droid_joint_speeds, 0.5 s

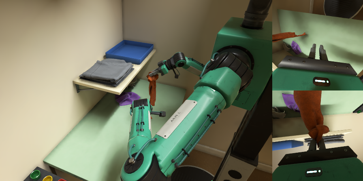R joints 11 27 -35 132 6 -73 28, 519 -109 377, 76 28 -59, -35 94 -1, 9. L joints 29 67 -65 129 65 -51 66, 373 201 269, 8 -49 -87, -15 85 -50, 13. Torso joints 919. Base. Camera 63 836 953, 43 -71 -56, -85 -53 2

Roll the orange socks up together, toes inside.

[0.06, -0.30, -0.17, 0.12, -0.56, -0.15, 0.14, 0.94, 0.00, 0.00, 0.00, 0.00, 0.00, 0.00, 0.00, 0.88, 0.002, 0.000, 0.000, 0.000]
